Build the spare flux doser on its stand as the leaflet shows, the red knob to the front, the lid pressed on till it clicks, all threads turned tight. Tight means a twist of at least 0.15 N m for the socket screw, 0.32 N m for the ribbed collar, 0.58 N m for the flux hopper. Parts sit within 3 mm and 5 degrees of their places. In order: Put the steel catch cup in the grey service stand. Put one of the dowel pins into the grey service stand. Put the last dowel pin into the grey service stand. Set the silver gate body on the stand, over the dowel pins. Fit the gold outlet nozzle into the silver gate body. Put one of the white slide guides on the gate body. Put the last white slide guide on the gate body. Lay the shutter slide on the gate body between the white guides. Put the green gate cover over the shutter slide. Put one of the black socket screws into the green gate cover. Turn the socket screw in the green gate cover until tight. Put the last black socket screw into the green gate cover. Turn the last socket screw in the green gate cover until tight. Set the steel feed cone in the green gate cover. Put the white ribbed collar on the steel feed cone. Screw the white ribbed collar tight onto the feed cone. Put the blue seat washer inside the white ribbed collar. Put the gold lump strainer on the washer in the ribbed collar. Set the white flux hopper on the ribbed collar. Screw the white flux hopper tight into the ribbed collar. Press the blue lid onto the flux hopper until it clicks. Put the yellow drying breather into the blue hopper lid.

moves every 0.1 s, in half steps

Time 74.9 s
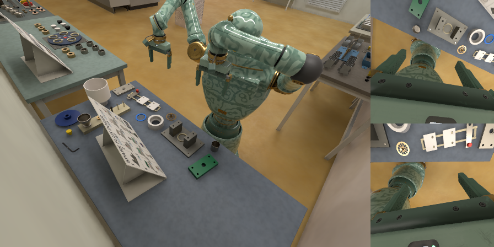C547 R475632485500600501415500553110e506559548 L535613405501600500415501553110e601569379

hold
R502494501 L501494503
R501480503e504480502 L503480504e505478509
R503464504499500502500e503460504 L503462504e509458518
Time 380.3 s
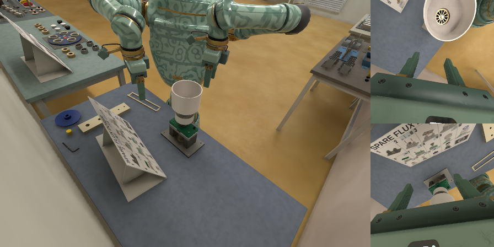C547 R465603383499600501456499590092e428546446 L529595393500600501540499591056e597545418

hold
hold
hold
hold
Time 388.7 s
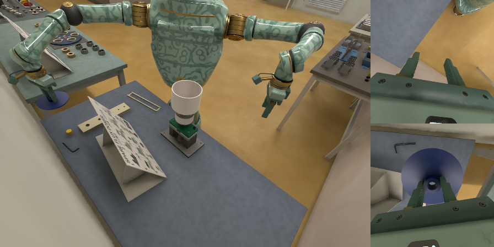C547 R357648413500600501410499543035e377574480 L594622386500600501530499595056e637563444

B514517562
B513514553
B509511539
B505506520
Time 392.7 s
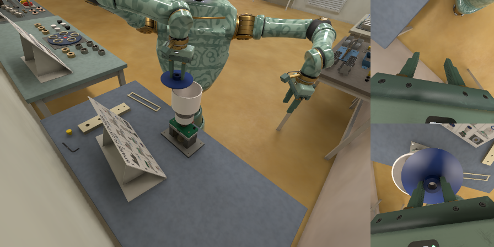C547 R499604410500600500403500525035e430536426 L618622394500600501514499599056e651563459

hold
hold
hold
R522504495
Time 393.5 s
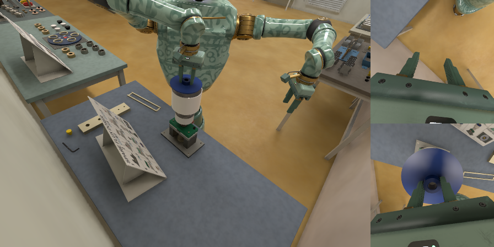C547 R510608407499600500403499525035e439537422 L618622394500600501514499599056e651563459

R512526497
R502522500
R498516502
R500508502
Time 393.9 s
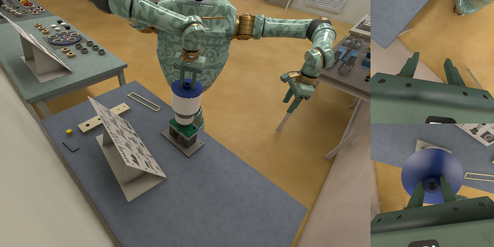C547 R510612407499600500403499525035e441540420 L618622394500600501514499599056e651563459

R500502502
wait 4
R500500502
hold
hold
R500506502
R498514502
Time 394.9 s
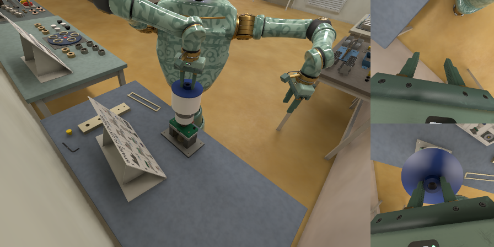C547 R510612407499600500403499525035e441540420 L618621394500600501514499599056e651563459

R498520502
R498526500
hold
hold
R498524502
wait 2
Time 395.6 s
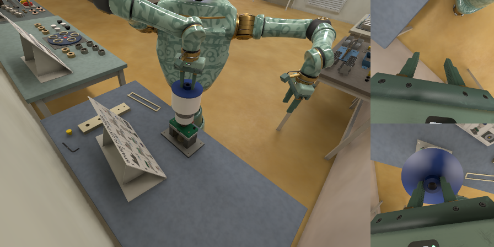C547 R510613407500600499403500525035e441540420 L618622395500600501514499599056e651563459

R498516502
R498508502
R498500500
R498492502
hold
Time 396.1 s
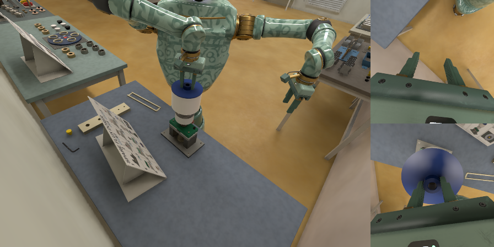C547 R510612407500600500403500525035e441540420 L618622394500600501514499599056e651563459

R500492502
hold
hold
R500498502
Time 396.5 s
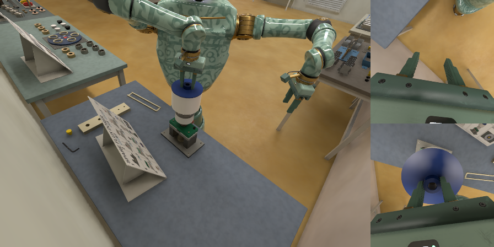C547 R510612407500600500403500525035e441540420 L618622394500600501514499599056e651563459

R498500502
R498500502
R500498502502500500515
R500498502
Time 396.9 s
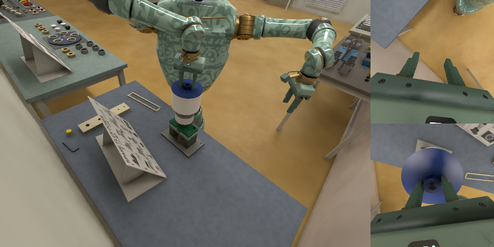C547 R510612407500600500403500525050e441540420 L618621394500600501514499599056e651563459

hold
hold
R498496500
R498472500
R496448498
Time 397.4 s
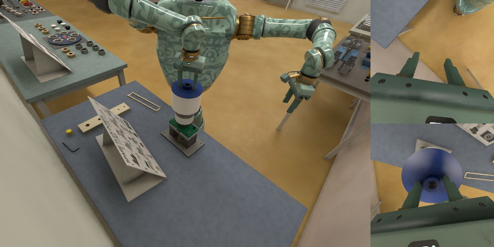C547 R510610407500600501403500525050e441539421 L618622394500600501514499599056e651563459

R477436484
R453442463500498500500
R428464441
R411488426500498502496
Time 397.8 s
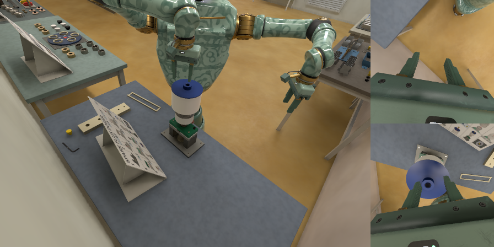C547 R502599400500600500403500524050e434536425 L618622395500600501514499599056e651563459

R402506420
R405516422
R405526422498498500500
R405530422
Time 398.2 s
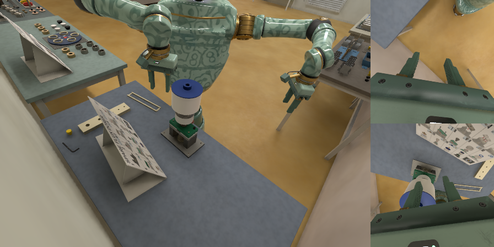C547 R482602383500600501403500523046e423543425 L618622394500600501514499599056e651563459

R403534422498498502500
R405536426500498502500
R401538432
R396538439498496500500
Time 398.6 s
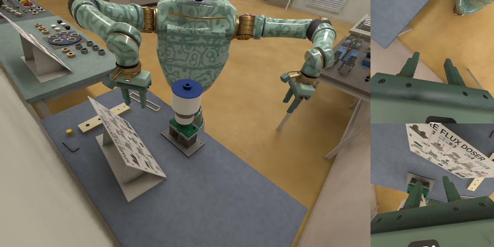C547 R462609368500600502402500522046e418552425 L618622394500600501514499599056e651563459

R390540449
R387544461498498502500
R384544478498498502500
R383544492
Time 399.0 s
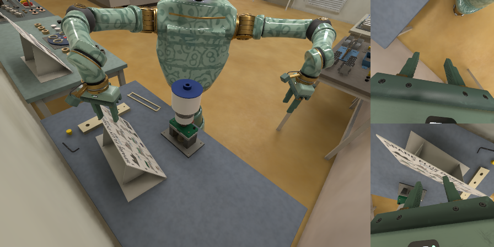C547 R439618360500600501402500520046e412561427 L618622394500600501514499599056e651563459

R380544508498496502500
R383544522
R388542538
R393540549500498500500
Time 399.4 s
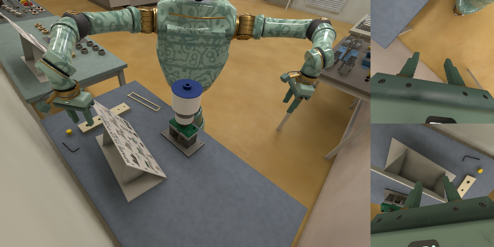C547 R418626362500600501402499518046e401568435 L618622394500600501514499599056e651563459

R398538561500496500500
R400536569
R405538577
R409540578500498500500
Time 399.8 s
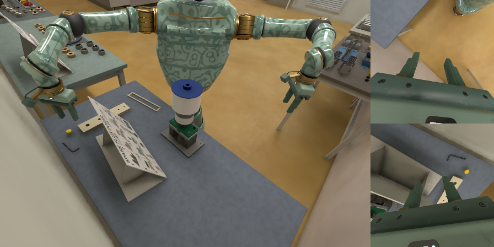C547 R394635377500600501401500516046e390573449 L618622394500600501514499599056e651563459

R411546578
R415552576500496500500
R417562574
R422570569
